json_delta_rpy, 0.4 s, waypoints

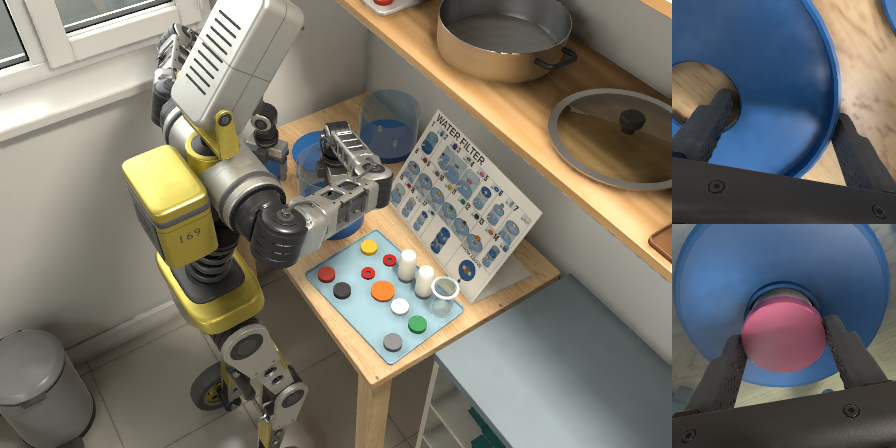R 389 129 835, -8 3 -100, -34 -94 0, 62. L 325 357 765, 0 0 -100, 56 -83 0, 77. Base. Camera -286 -911 2134, 36 55 -75, 83 -56 0

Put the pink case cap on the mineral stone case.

{"right": {"position": {"x": 0.0, "y": 0.2, "z": -2.0}, "rotation": {"roll": 0.0, "pitch": -0.1, "yaw": 0.0}, "grip": 0.66}, "left": {"position": {"x": -0.1, "y": 0.0, "z": -0.2}, "rotation": {"roll": 0.0, "pitch": 0.0, "yaw": -0.5}, "grip": 0.34}, "base": {"forward": 0.1, "left": 0.0, "turn_left": 0.0}}
